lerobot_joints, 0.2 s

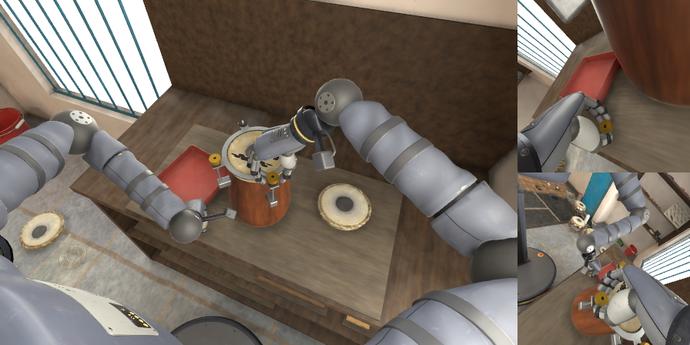R joints 85 39 -83 99 115 -70 -51, 468 -66 298, 0 -1 -100, -30 96 0, 26, tips 16 26 124, 24 67 125, 6 67 125, -10 41 60, -21 39 55. L joints 70 24 -122 112 32 -93 147, 405 133 28, 0 -1 -100, -76 -65 0, 19, tips 13 -28 124, 24 -62 125, 7 -63 125, -11 -43 56, -22 -42 51. Torso joints 751. Base. Camera 143 -209 789, 53 29 -80, 43 -90 -4
{"right_j1.pos": 84.8, "right_j2.pos": 38.7, "right_j3.pos": -82.6, "right_j4.pos": 98.6, "right_j5.pos": 114.7, "right_j6.pos": -70.5, "right_j7.pos": -51.5, "right_grip.pos": 27, "right_thumb_x.pos": 15.6, "right_thumb_y.pos": 26.2, "right_thumb_z.pos": 124.3, "right_index_x.pos": 24.0, "right_index_y.pos": 66.8, "right_index_z.pos": 125.2, "right_middle_x.pos": 5.6, "right_middle_y.pos": 66.7, "right_middle_z.pos": 125.0, "right_ring_x.pos": -9.9, "right_ring_y.pos": 41.0, "right_ring_z.pos": 60.4, "right_little_x.pos": -21.4, "right_little_y.pos": 39.4, "right_little_z.pos": 55.4, "left_j1.pos": 69.9, "left_j2.pos": 24.5, "left_j3.pos": -121.8, "left_j4.pos": 111.9, "left_j5.pos": 32.5, "left_j6.pos": -93.1, "left_j7.pos": 146.9, "left_grip.pos": 20, "left_thumb_x.pos": 13.4, "left_thumb_y.pos": -28.3, "left_thumb_z.pos": 124.1, "left_index_x.pos": 23.5, "left_index_y.pos": -61.8, "left_index_z.pos": 124.9, "left_middle_x.pos": 6.7, "left_middle_y.pos": -63.2, "left_middle_z.pos": 125.4, "left_ring_x.pos": -10.5, "left_ring_y.pos": -43.3, "left_ring_z.pos": 55.6, "left_little_x.pos": -22.1, "left_little_y.pos": -41.9, "left_little_z.pos": 50.9, "t1.pos": 750.5, "forward.pos": 0.0, "left.pos": 0.0, "turn_left.pos": 0.0}

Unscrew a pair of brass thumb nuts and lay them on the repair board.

{"right_j1.pos": 84.8, "right_j2.pos": 38.7, "right_j3.pos": -82.6, "right_j4.pos": 98.5, "right_j5.pos": 114.7, "right_j6.pos": -70.6, "right_j7.pos": -51.6, "right_grip.pos": 22, "right_thumb_x.pos": 14.7, "right_thumb_y.pos": 30.2, "right_thumb_z.pos": 124.3, "right_index_x.pos": 24.0, "right_index_y.pos": 62.8, "right_index_z.pos": 125.1, "right_middle_x.pos": 6.6, "right_middle_y.pos": 63.7, "right_middle_z.pos": 125.0, "right_ring_x.pos": -9.9, "right_ring_y.pos": 39.9, "right_ring_z.pos": 66.3, "right_little_x.pos": -21.4, "right_little_y.pos": 39.4, "right_little_z.pos": 59.4, "left_j1.pos": 69.9, "left_j2.pos": 24.5, "left_j3.pos": -121.8, "left_j4.pos": 111.9, "left_j5.pos": 32.4, "left_j6.pos": -93.1, "left_j7.pos": 146.9, "left_grip.pos": 4, "left_thumb_x.pos": 14.4, "left_thumb_y.pos": -45.2, "left_thumb_z.pos": 119.2, "left_index_x.pos": 22.0, "left_index_y.pos": -53.0, "left_index_z.pos": 122.2, "left_middle_x.pos": 6.8, "left_middle_y.pos": -55.6, "left_middle_z.pos": 122.3, "left_ring_x.pos": -10.3, "left_ring_y.pos": -42.8, "left_ring_z.pos": 55.7, "left_little_x.pos": -21.6, "left_little_y.pos": -41.9, "left_little_z.pos": 50.9, "t1.pos": 750.5, "forward.pos": 0.0, "left.pos": 0.0, "turn_left.pos": 0.0}
